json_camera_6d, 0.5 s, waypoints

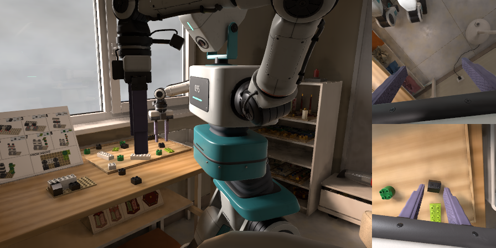R -138 87 1511, 0 98 22, 93 -8 36, 45. L -100 29 562, 0 98 22, 25 21 -95, 128. Base. Camera 467, 0 -98 -22
{"right": {"position": [-0.138, 0.087, 1.511], "rotation": [-0.369, -0.206, 0.906, 0.930, -0.081, 0.360], "gripper": 0.045}, "left": {"position": [-0.100, 0.029, 0.562], "rotation": [0.969, -0.053, 0.243, 0.248, 0.211, -0.945], "gripper": 0.128}, "base": [0.000, 0.000, 0.000]}

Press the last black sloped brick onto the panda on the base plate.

{"right": {"position": [-0.138, 0.112, 1.516], "rotation": [-0.369, -0.206, 0.906, 0.930, -0.080, 0.360], "gripper": 0.045}, "left": {"position": [-0.100, 0.029, 0.562], "rotation": [0.969, -0.053, 0.243, 0.248, 0.211, -0.945], "gripper": 0.128}, "base": [0.000, 0.000, 0.000]}
